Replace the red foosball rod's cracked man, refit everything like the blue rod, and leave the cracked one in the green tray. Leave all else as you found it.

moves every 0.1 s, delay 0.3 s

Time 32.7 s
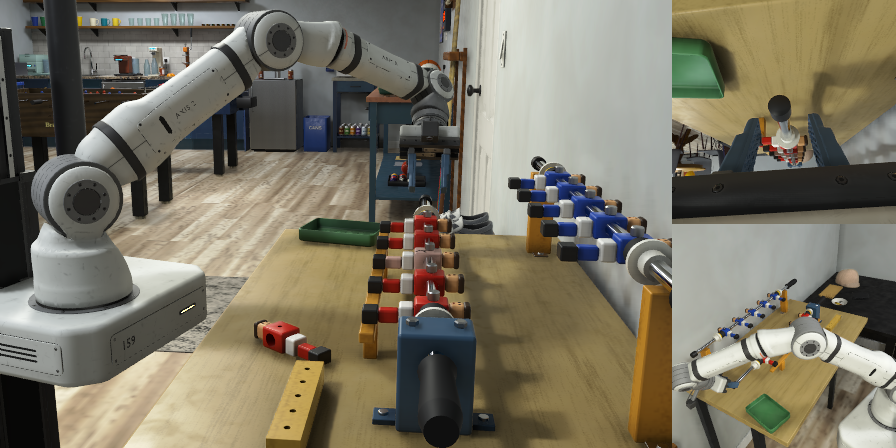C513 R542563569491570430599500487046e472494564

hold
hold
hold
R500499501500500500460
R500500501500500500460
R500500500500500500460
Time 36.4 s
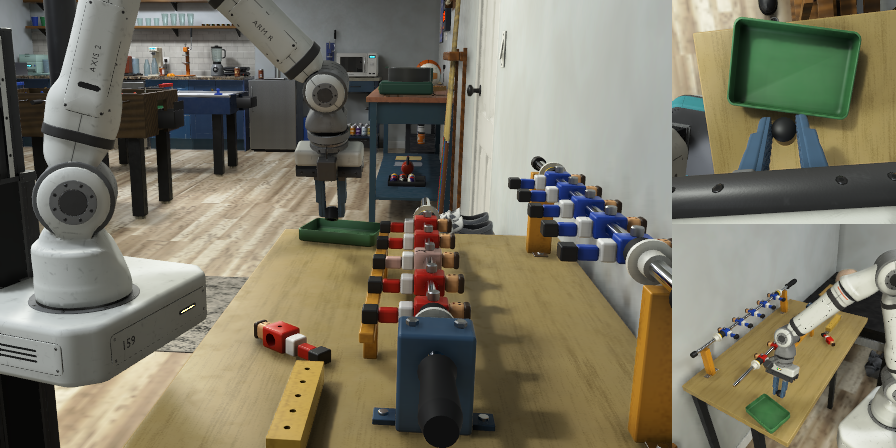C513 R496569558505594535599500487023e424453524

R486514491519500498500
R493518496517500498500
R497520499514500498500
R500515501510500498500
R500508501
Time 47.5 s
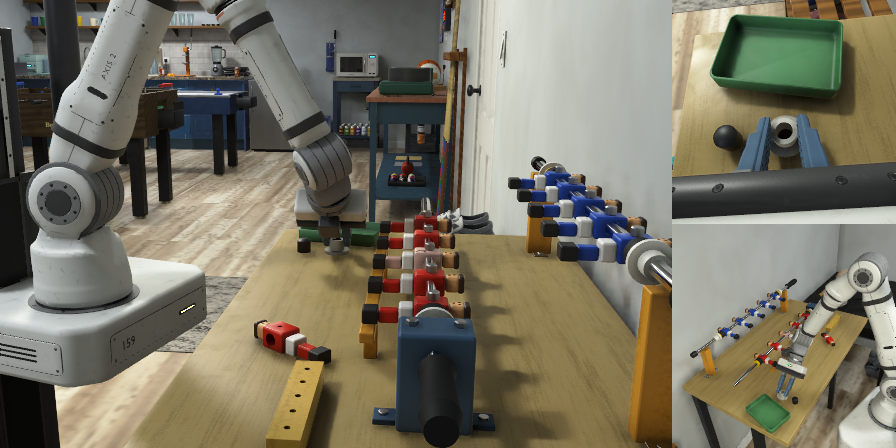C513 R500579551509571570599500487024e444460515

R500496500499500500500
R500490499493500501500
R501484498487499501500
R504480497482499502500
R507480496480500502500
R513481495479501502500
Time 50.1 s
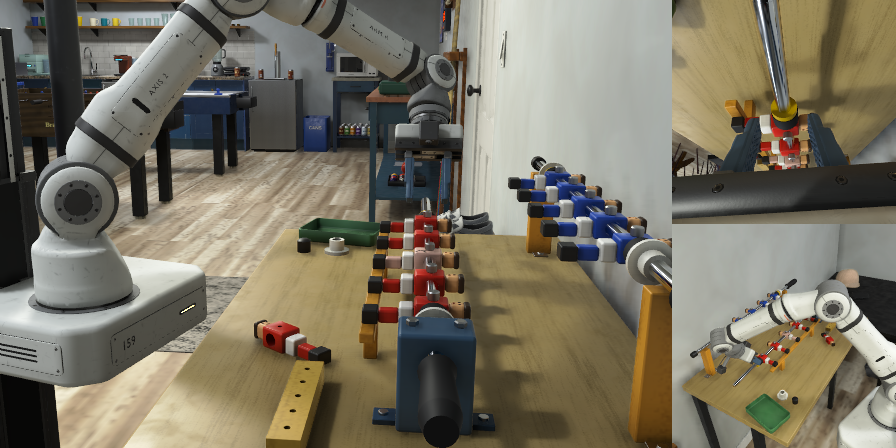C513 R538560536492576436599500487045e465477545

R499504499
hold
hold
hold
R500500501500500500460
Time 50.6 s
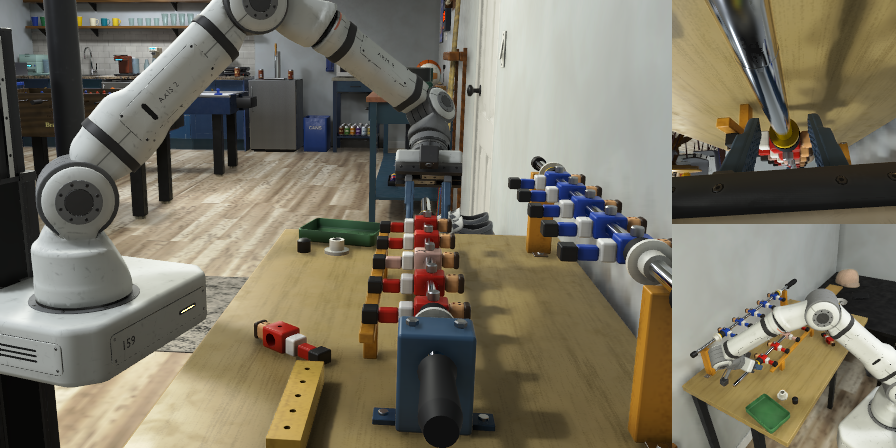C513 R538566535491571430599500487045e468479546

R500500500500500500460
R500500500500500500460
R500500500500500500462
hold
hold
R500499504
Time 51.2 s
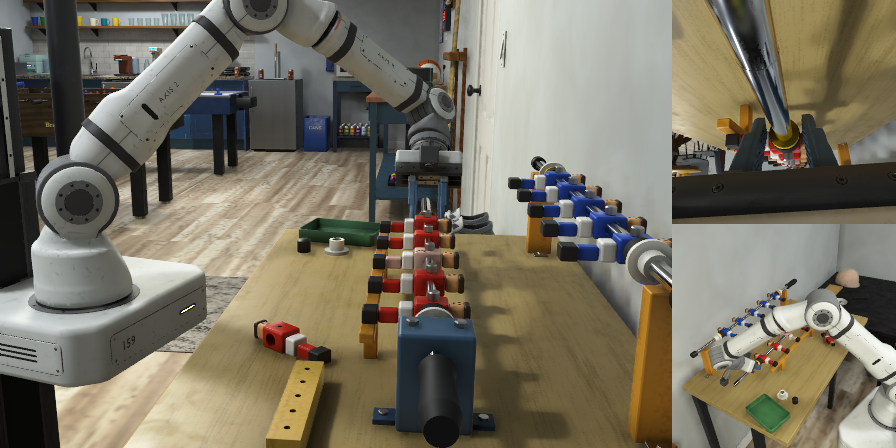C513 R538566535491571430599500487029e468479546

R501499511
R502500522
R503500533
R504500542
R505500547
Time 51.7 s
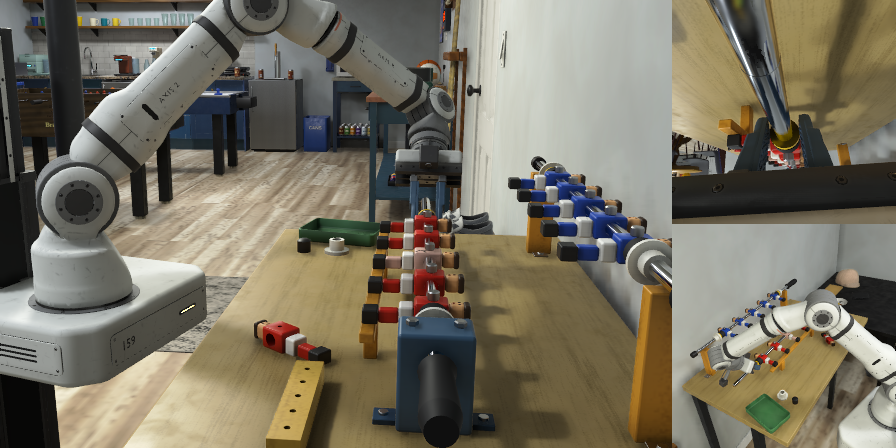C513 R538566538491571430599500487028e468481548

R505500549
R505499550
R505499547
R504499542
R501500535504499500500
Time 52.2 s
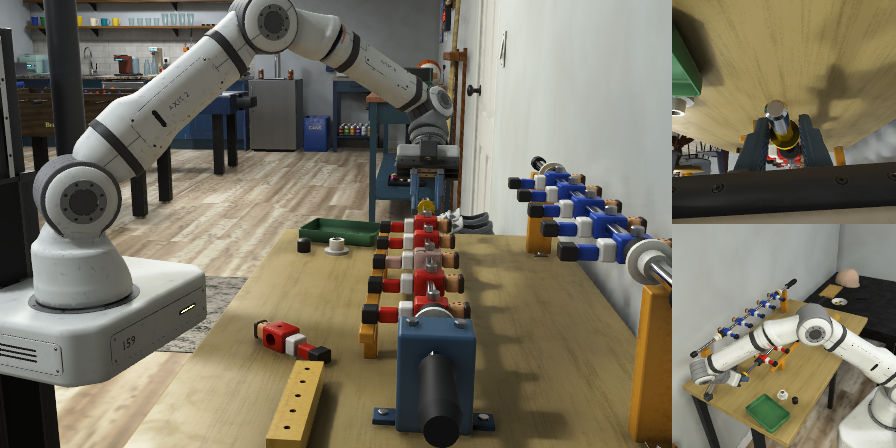C513 R541566559490571430599500487028e472490560

R495499528509499499500
R485498518514500498500
R474497508517500498500
R468498497519500498500
R468499487521500498500
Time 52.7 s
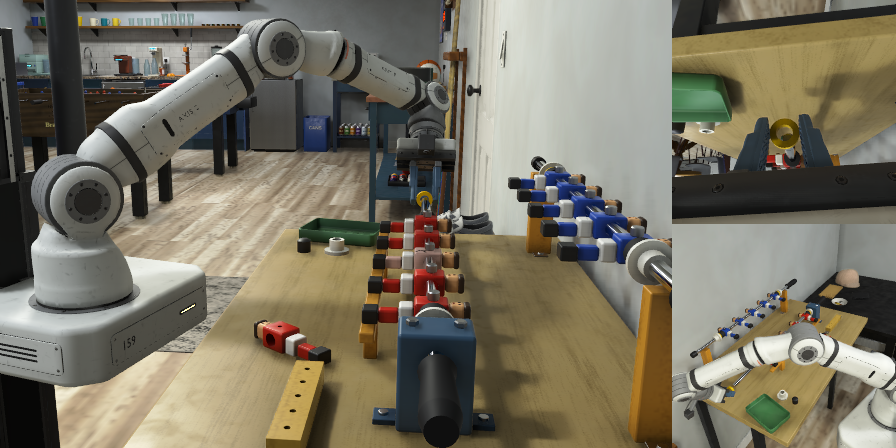C513 R541566578492576435599500488028e471493566

R469501480521501498500
R471503475521501498500
R471504473521500498500
R471504473521500498500
R471503473521500498500
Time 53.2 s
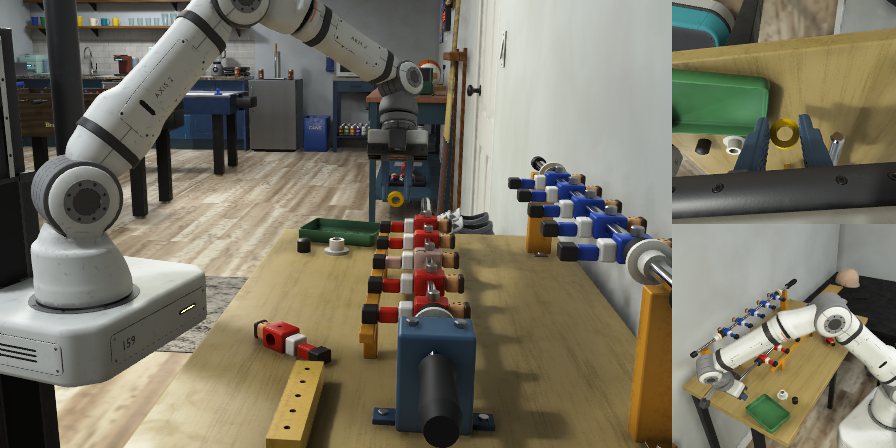C513 R524567573496594467599500487028e454470550

R472503473521500498500
R472502473521500498500
R471502473521500498500
R471502473521500498500
R472502472520500498500
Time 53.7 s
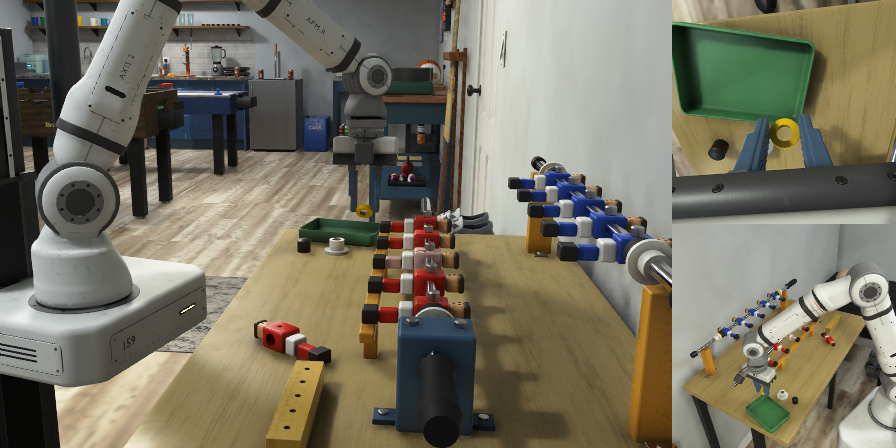C513 R511568560500600500599500487028e436457532

R472501473520499498500
R472501473521499498500
R472501474521499498500
R475503475520500497500
R479507480519500497500
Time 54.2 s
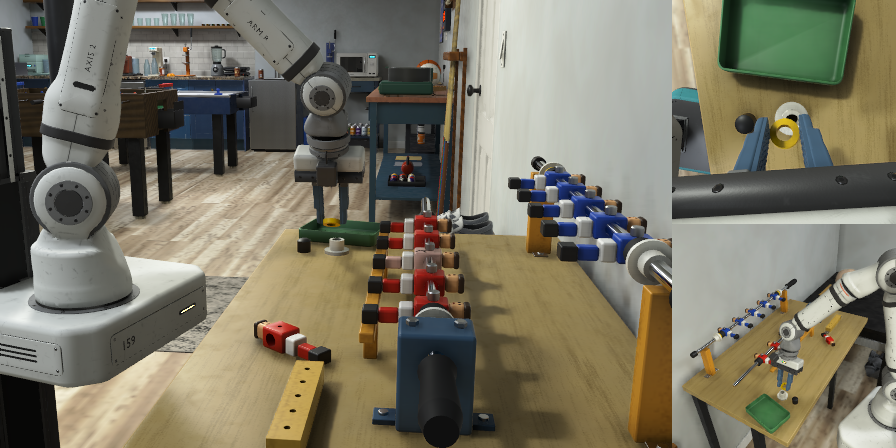C513 R494570546505592539599500487028e423453521

R485514486518500498500
R492521492515499498500
R498524497510499499500
R500521500506500499500
R500515501
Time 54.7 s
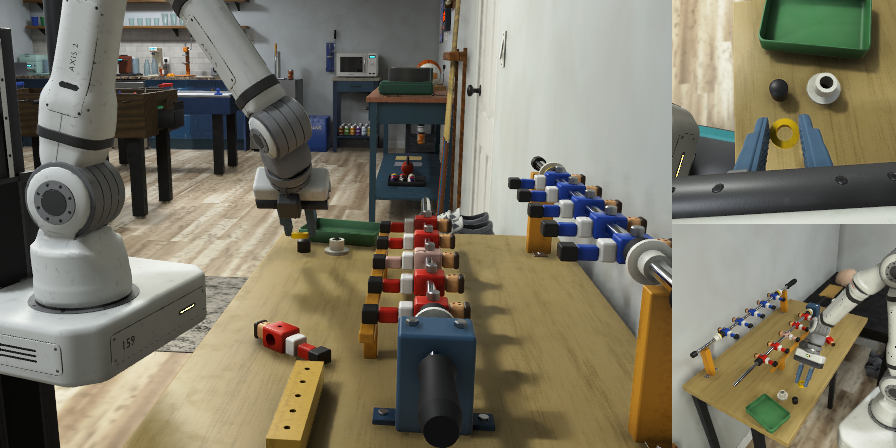C513 R484575537509574566599500487028e428454513

R499508500
R500503500
hold
hold
R500501500499499500519
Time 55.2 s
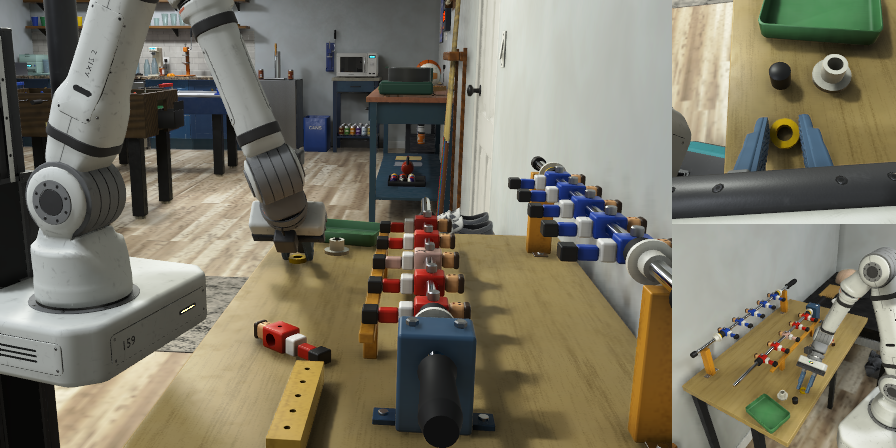C513 R484581537509570571599500487028e437457509

hold
R500500500
R500497500498500500500
R501489500494500501500
R502481499488500501500
R507477498483500502500
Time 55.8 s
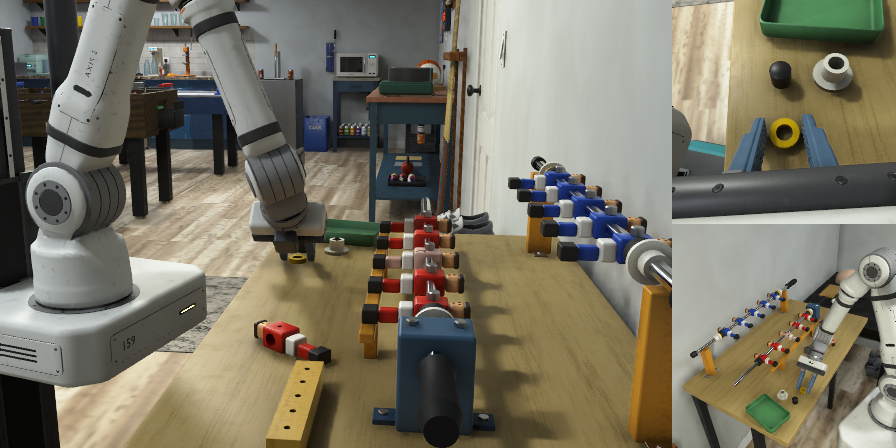C513 R484581537509571570599500488043e436457510

R512476498480500502500
R520480499479500502500
R525483500479500502500
R530486499479500503500
R533488499479501503500
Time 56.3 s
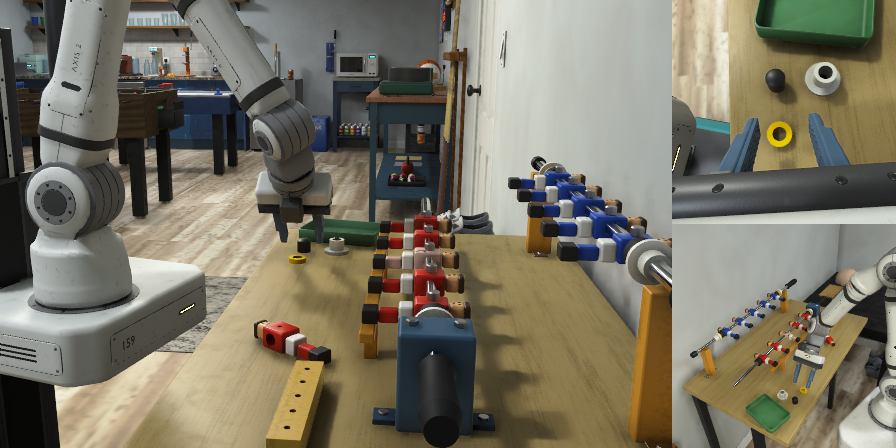C513 R489571536506588547599500488047e421453517

R535489499479501502500
R535489500479501502500
R534488499479500502500
R534488499479500502500
R534487499479500502500
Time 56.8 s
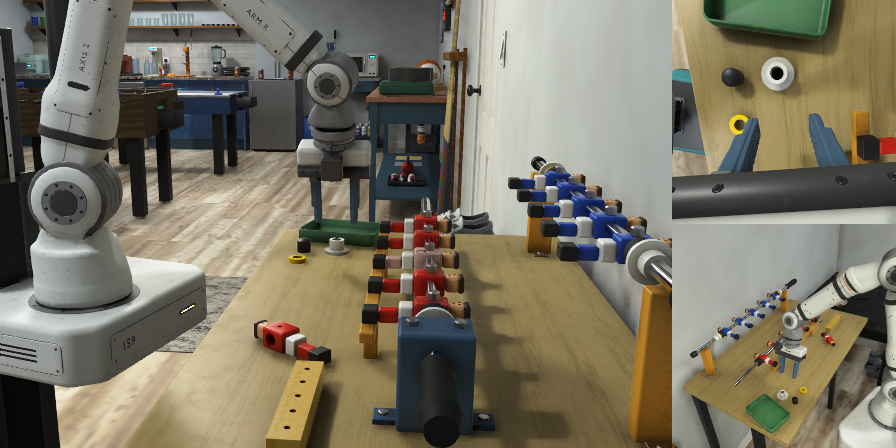C513 R504565535502599516599500488047e428454522

R534487499479501502500
R534486499479501502500
R534486498479500502500
R532489498479500502500
R528494498479500502500
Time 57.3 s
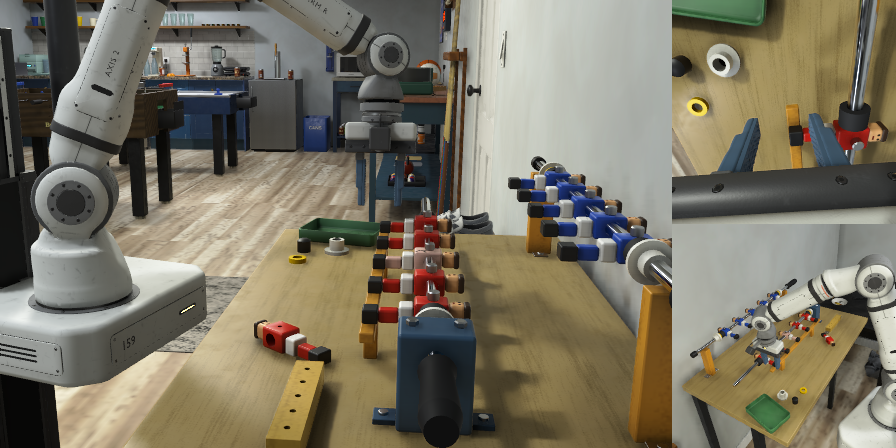C513 R522558535498598480599500487047e443460530

R522502496479500502500
R515511494479500502500
R508520492479500503500
R503525492481500502500
R500525494488500501500
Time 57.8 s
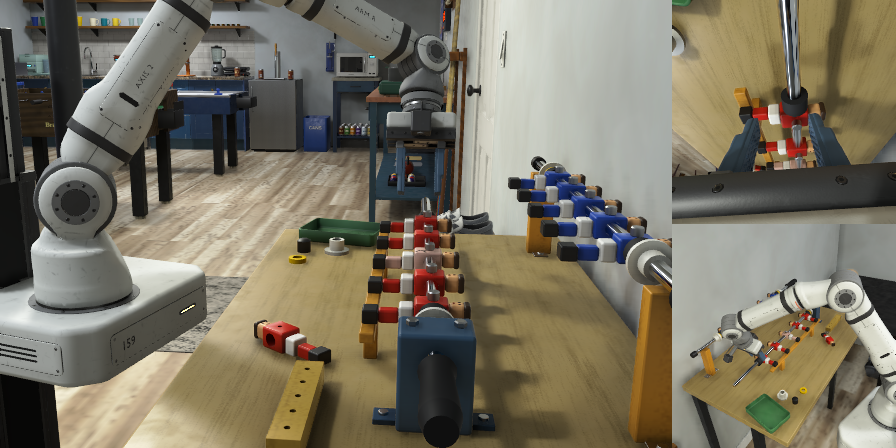C513 R536555533493584447599500487047e459471539

R499520496
R499511498
hold
hold
hold
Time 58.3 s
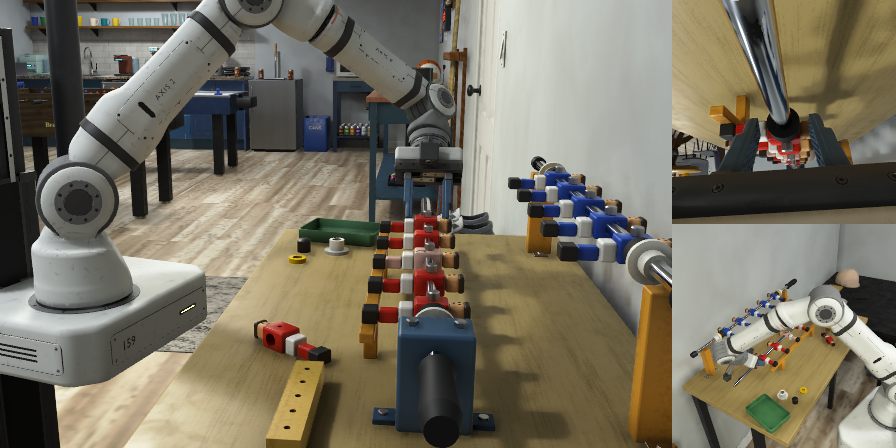C513 R537566530491571430599500487047e467478544

hold
R500500500500500500460
R500500500500500500460
R500500500500500500460
R500500500500500500463
hold
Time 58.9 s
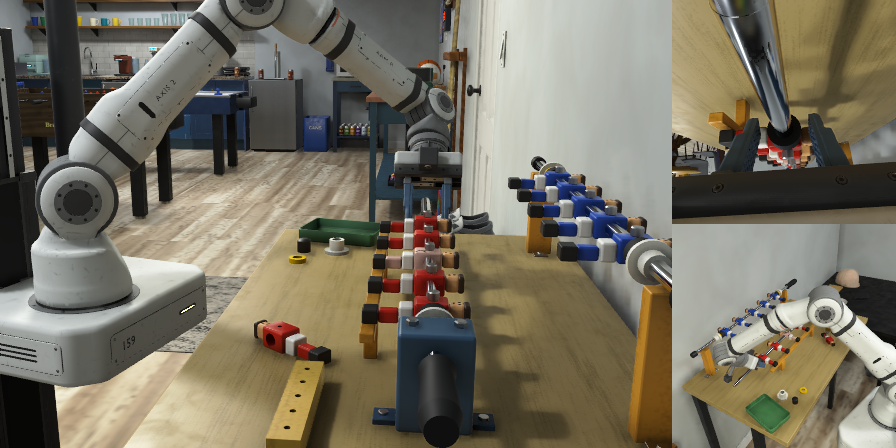C513 R537566530491571430599500487037e467478544

hold
R500500505
R501500514
R503500528
R504500543
R505500553
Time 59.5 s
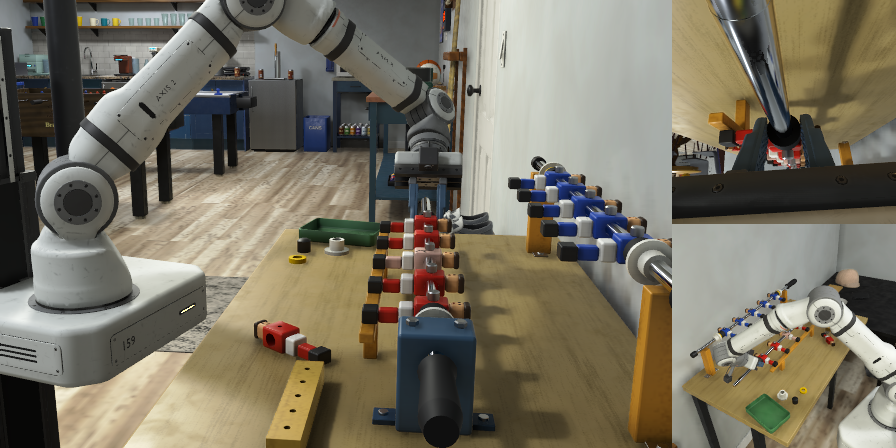C513 R537566531491571430599500487030e467478545

R506500559501499500500
R506500562
R506500562
R506500560
R505500555
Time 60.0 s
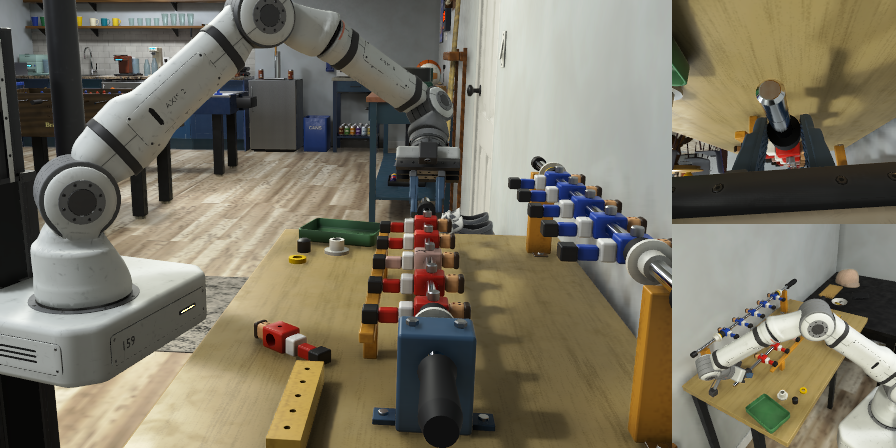C513 R541566557491570429599500487030e471487556

R502499546504500500500
R495499532510500499500
R486498518515500498500
R476497508518500498500
R472497498519500498500
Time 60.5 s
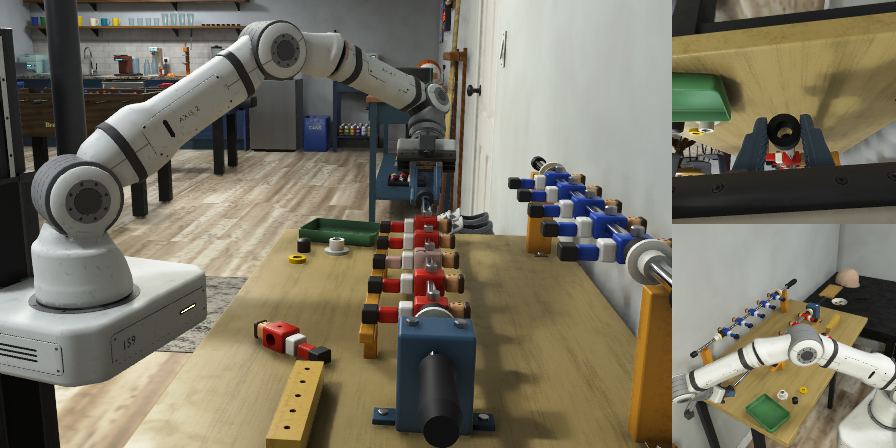C513 R541566579492576436599500487030e473497567

R473499488520500498500
R476501480521500498500
R478503474521500498500
R479503472521500498500
R480503471520500498500
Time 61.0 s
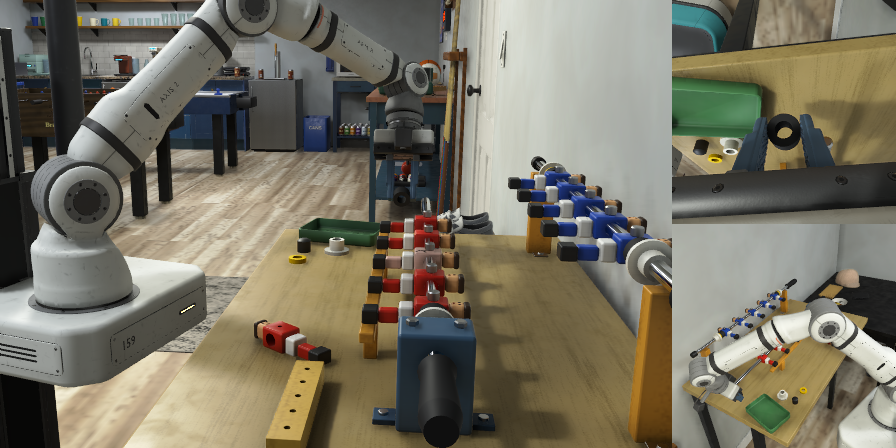C513 R528566575496593465599500488030e459476555

R480502471520500498500
R480502471520500498500
R480502471521500498500
R481502471521500498500
R481501471521500498500
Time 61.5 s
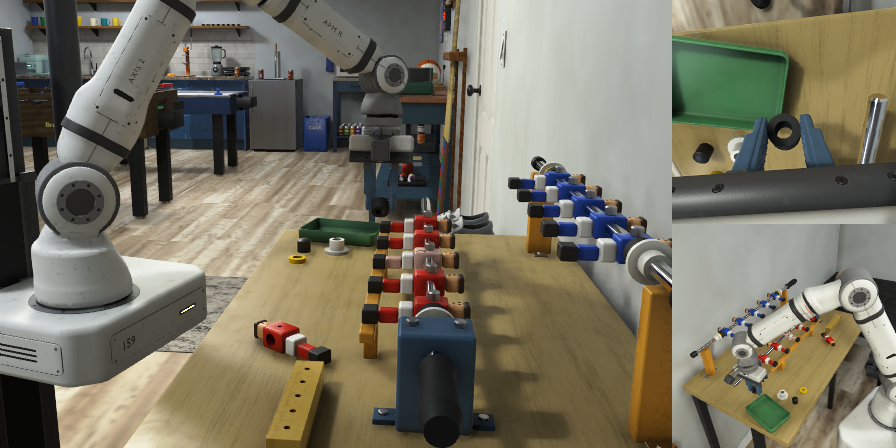C513 R518568561500600500599500488030e444461536

R480501471520500498500
R479501471520500498500
R480501470520500498500
R481501471520499498500
R482503473520499498500
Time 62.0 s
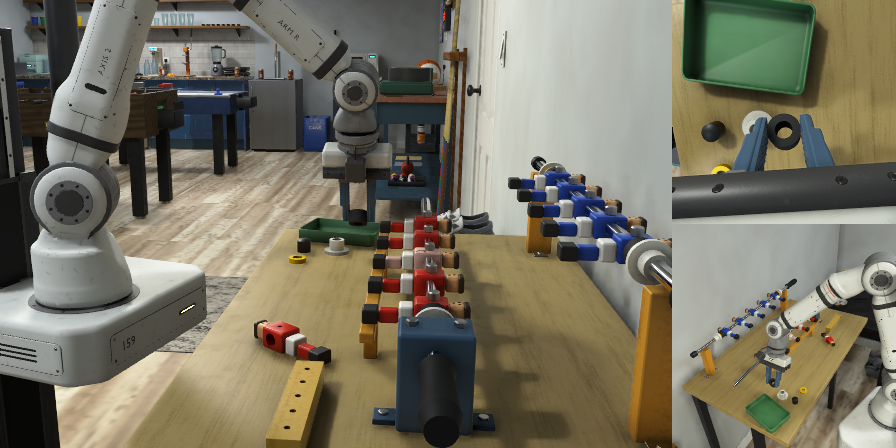C513 R507569546505594535599500487030e433455523

R486507479520499497500
R490514485519500497500
R495520492516500498500
R498523497511500499500
R500521500506500499500
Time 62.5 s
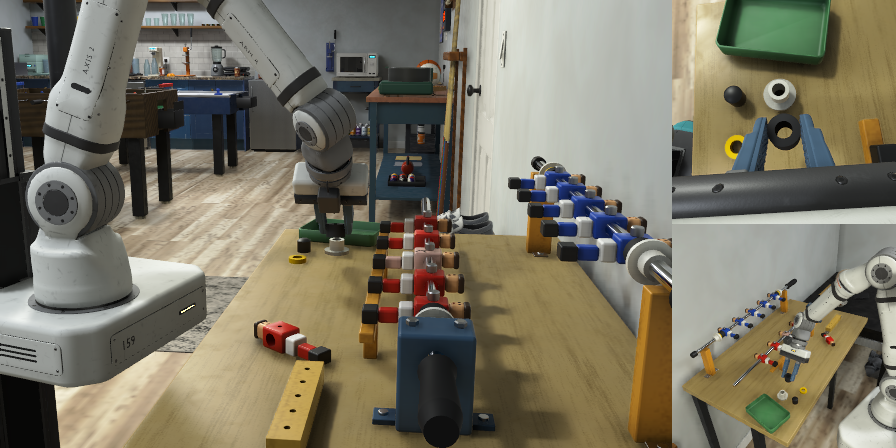C513 R499572536508578562599500487030e434456513

R500515501
R499508500
hold
hold
R500502500
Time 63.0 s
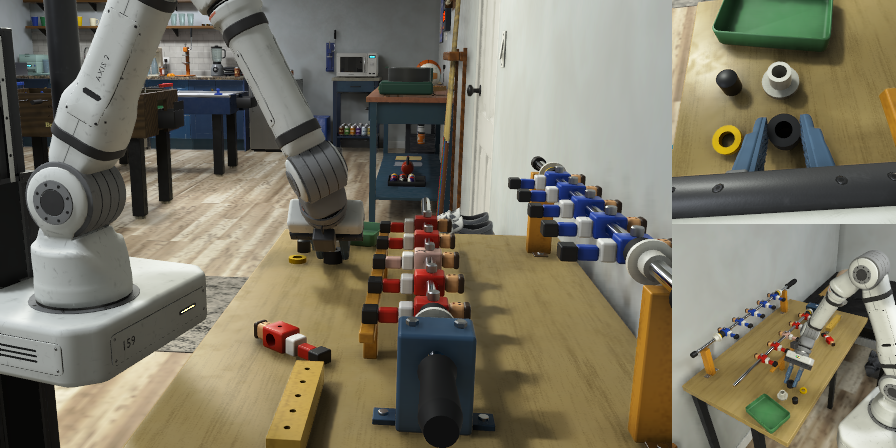C513 R499580536509570570599500487030e445461508

hold
R500502500499499500513
R500501500
R500500500
R500499500
R500496500
R500488500
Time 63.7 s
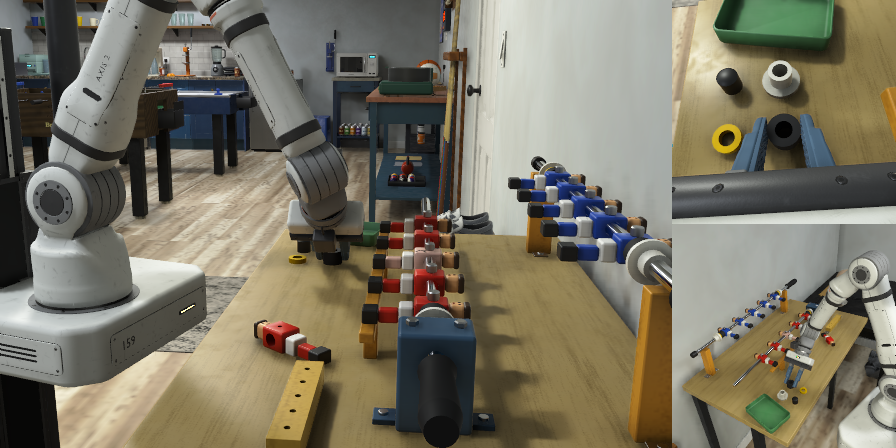C513 R499580535509571570599500488040e445461508

R501477500
R506464500
R511456499
R516458497500499500500
R518467497499496499500
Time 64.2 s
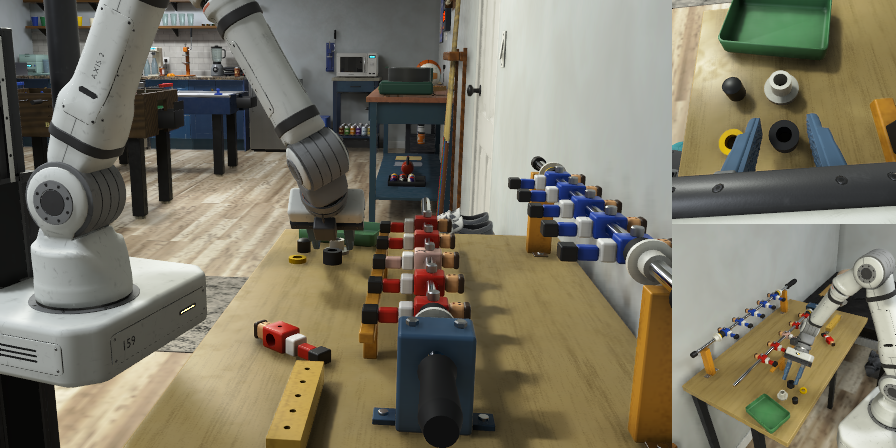C513 R499572535509571570599500488043e438458510

R515481497496491497500
R510490498494486494500
R507494498492483493500
R507495497492482493500
R509496497492482494500
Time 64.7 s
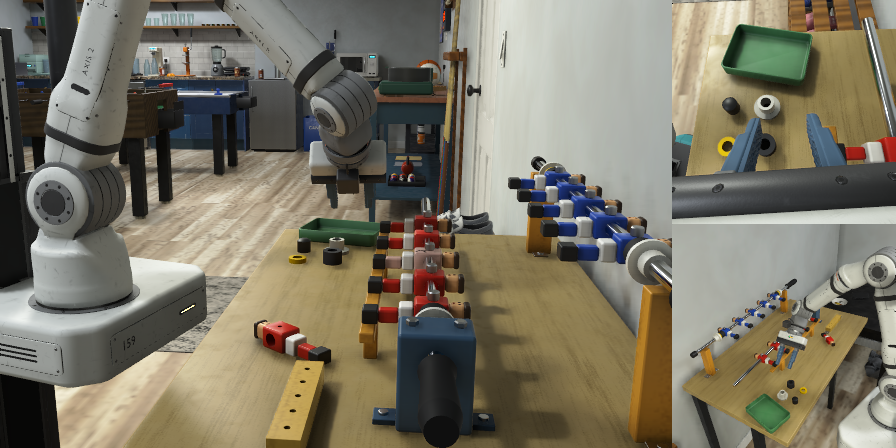C513 R507558534503575566600494502043e434456512

R509497497492482494500
R509497497492483493500
R509497497492483493500
R510497496492483493500
R511498496492482494500
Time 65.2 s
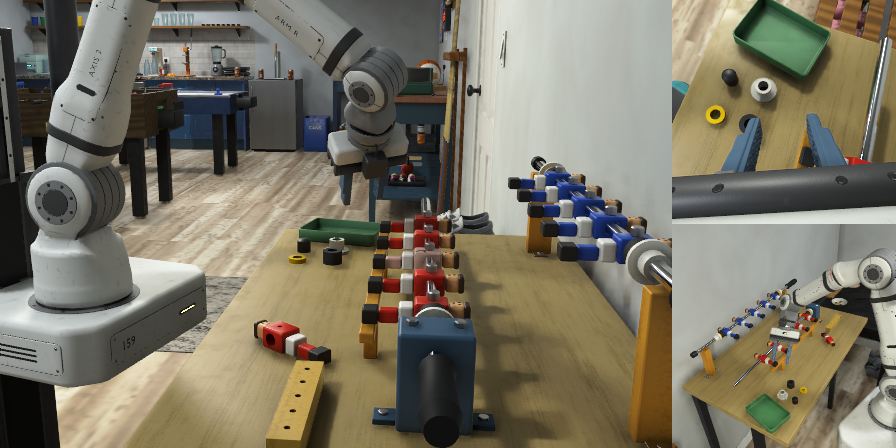C513 R511556532494583555594487531043e438457514

R512499496492482494500
R512499496492483493500
R513500496492483493500
R513499495492483493500
R515500495491482493500
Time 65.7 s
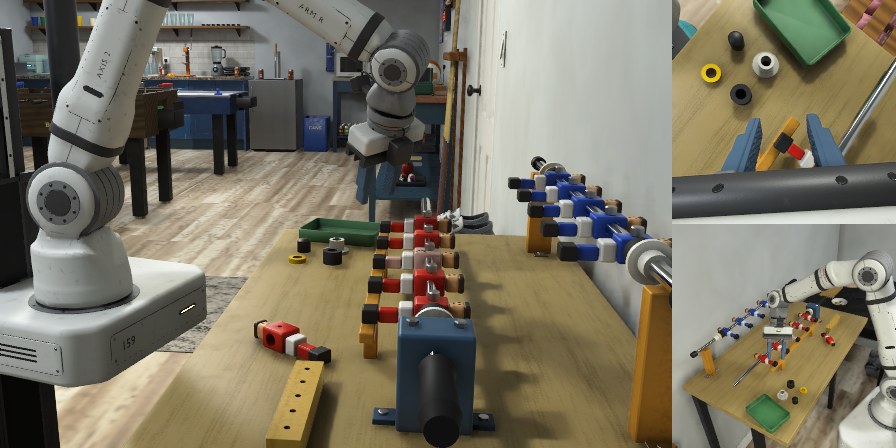C513 R517555530488591540578484560043e442459516

R515500495491483493500
R515501496492483493500
R516501495492483494500
R516501495492482494500
R517501496492482493500
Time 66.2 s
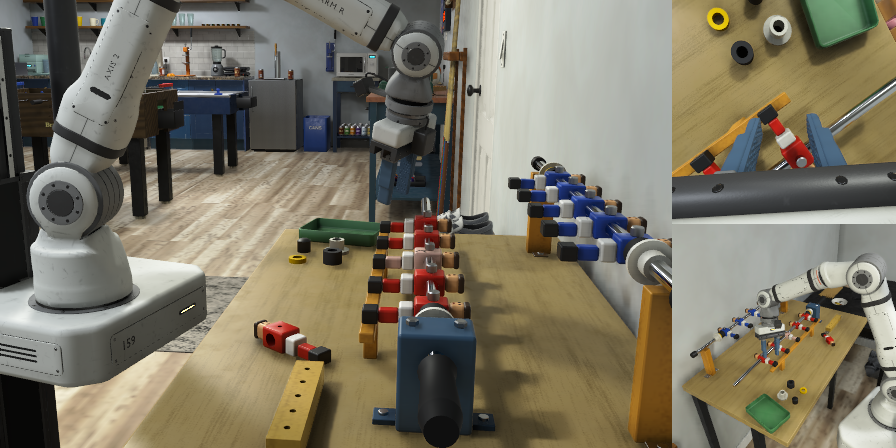C513 R524555527490597523554486583043e445460518

R517502495492483493500
R517501495492483493500
R515501496492484494500
R513500497494487495500
R508500498496492497500
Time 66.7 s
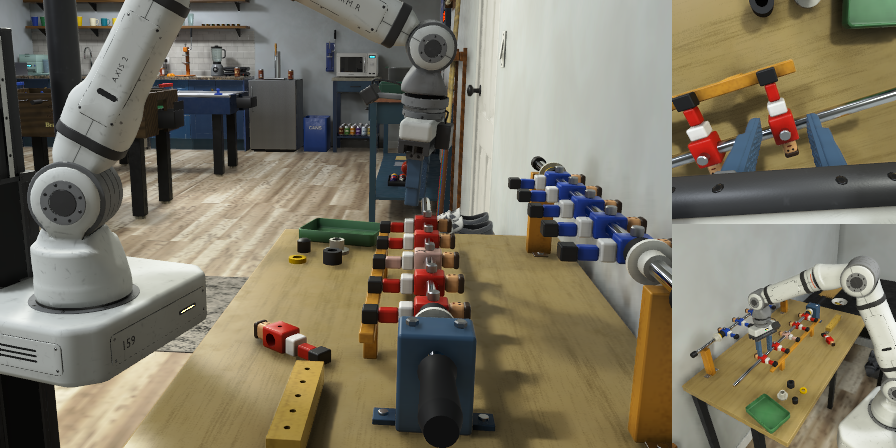C513 R533556525495600506525495597043e449462520

hold
hold
hold
hold
R499505500500500500481
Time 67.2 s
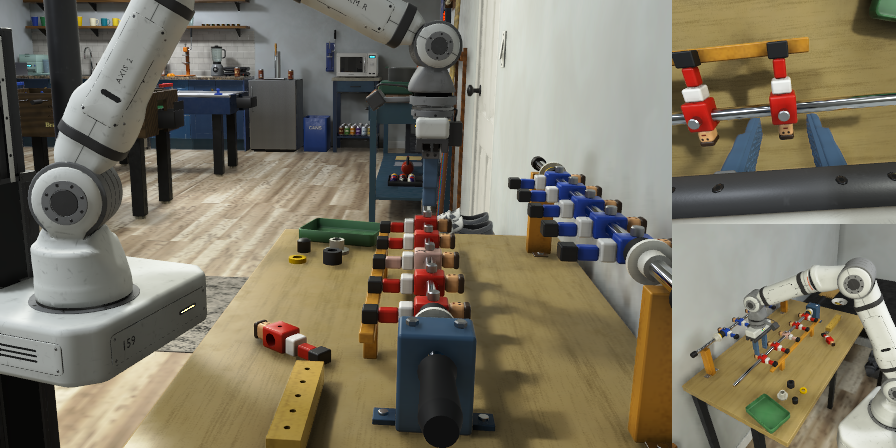C513 R536556524500600500512500599043e450463521

R499510500
R499513500
R499512500
R499510500
R500507500
R500504500
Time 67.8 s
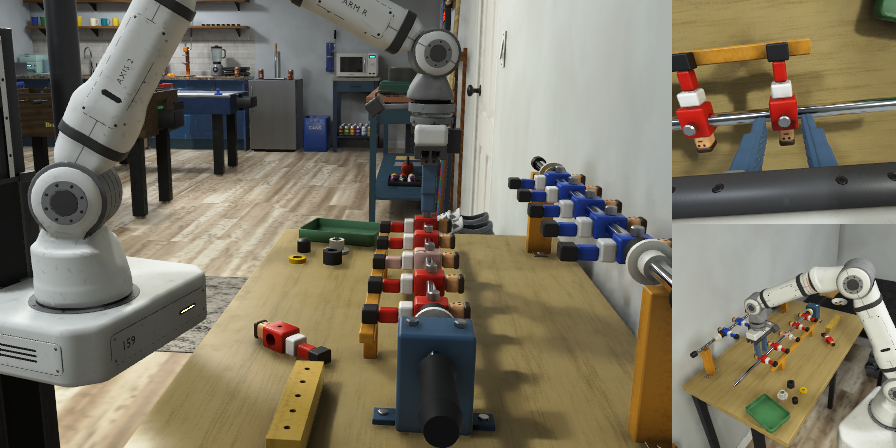C513 R536560524500600500512500599025e451463521

hold
R500502500
hold
hold
R500502500500500500476
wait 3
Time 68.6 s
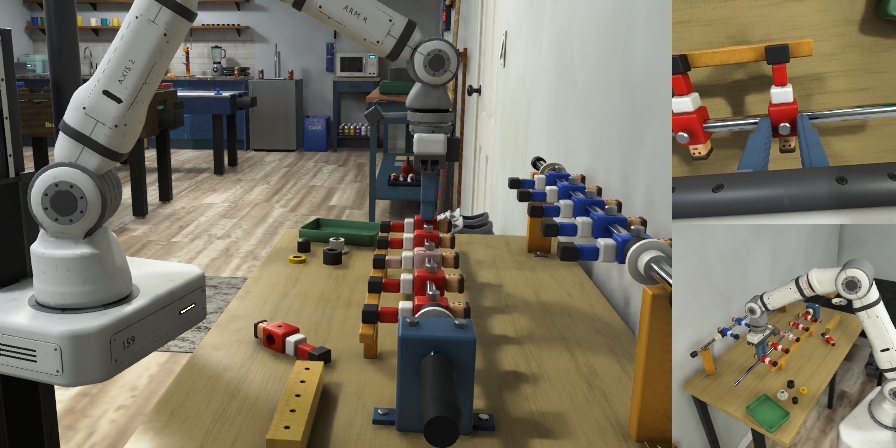C513 R536562524500600500512500599024e452464521

hold
hold
R500499500
R500493500
R500488500
R500481500
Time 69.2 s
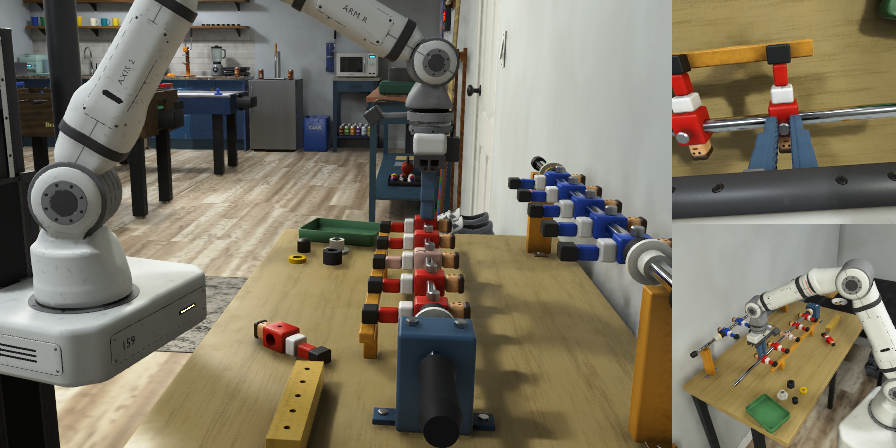C513 R536562524500600500512500599011e452464521

R499475499
R499473497
R496481491
R493487482
R487493470
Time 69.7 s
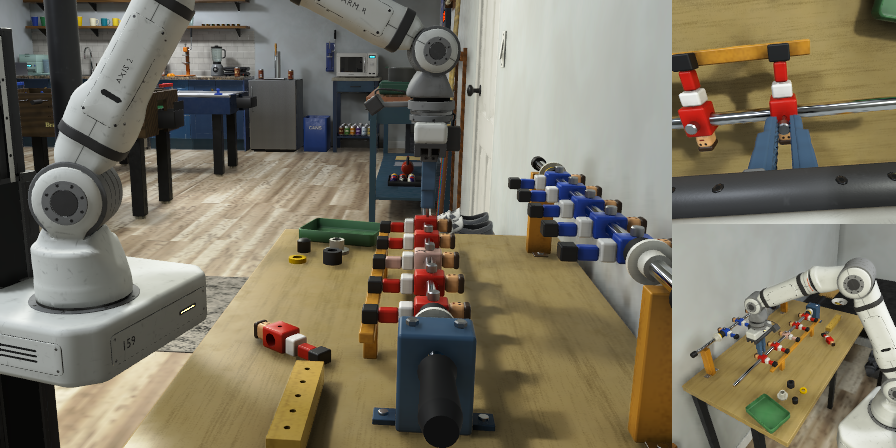C513 R536555523500600500512500599011e449462521

R483498457
R479501448
R477502444
R477501443
R477501443
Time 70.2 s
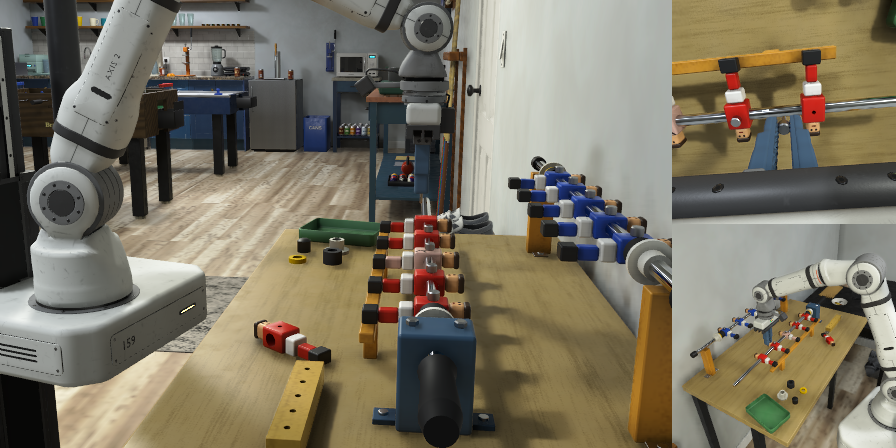C513 R530550510500600500512500599011e442459516

R477501443
R476501443
R477502443
R477502442
R477502443
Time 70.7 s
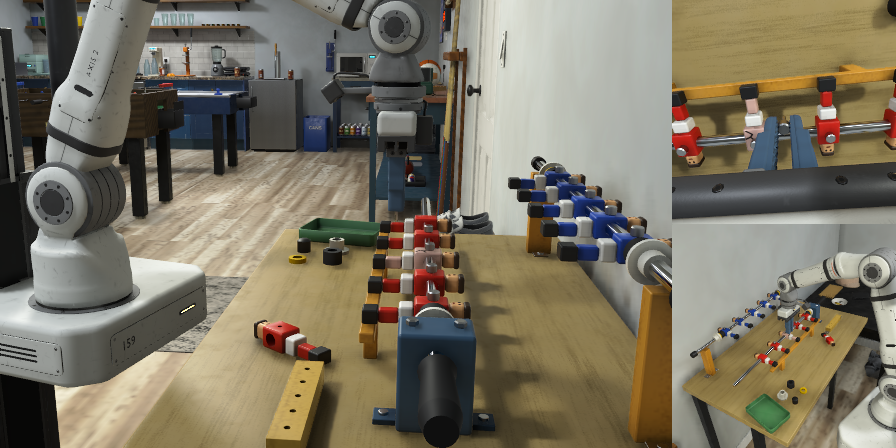C513 R518551481500600500512500599011e436457508

R477501443
R477501443
R477501442499500499500
R477502443
R478503446
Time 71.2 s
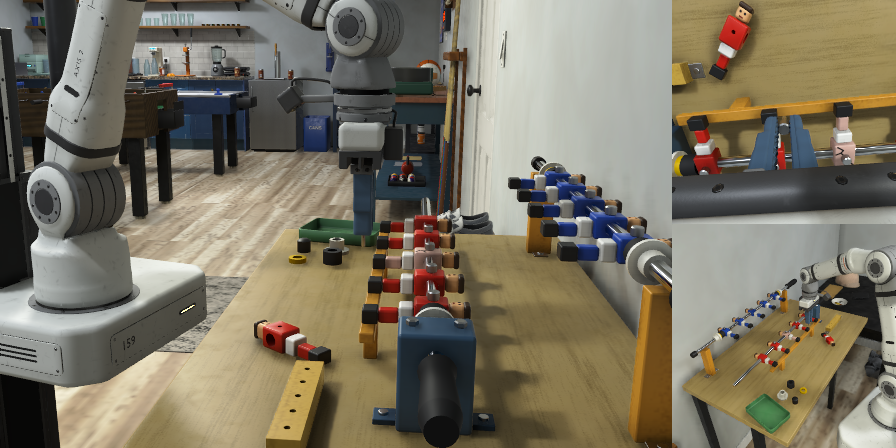C513 R505552453500600501512499599011e433458499

R481507453
R485512463
R489521473
R493531482
R496535489
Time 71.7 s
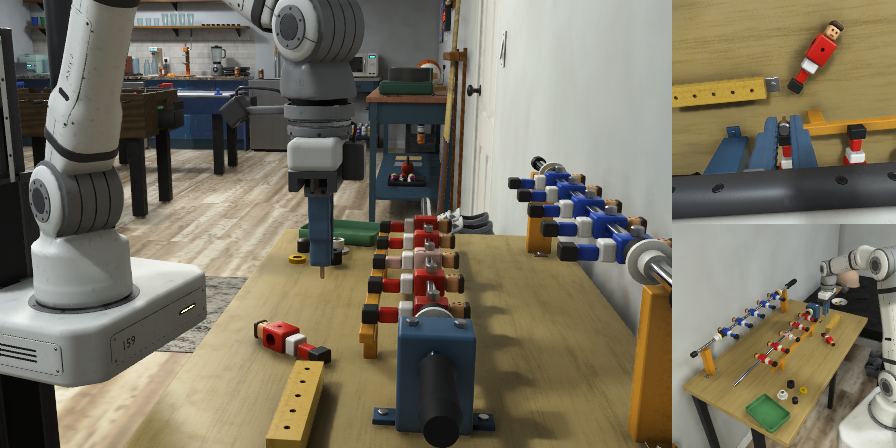C513 R493555425500600500512500599011e433461488

R499531495
R499521499
R500510500
hold
hold
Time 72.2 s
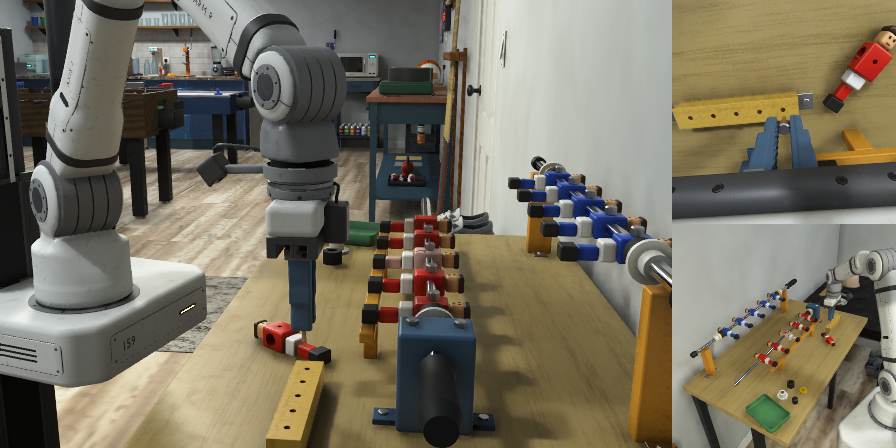C513 R491569420500600500512500599011e437465481

hold
R500501500
R501502500
R502504499
R502504499
R502504499
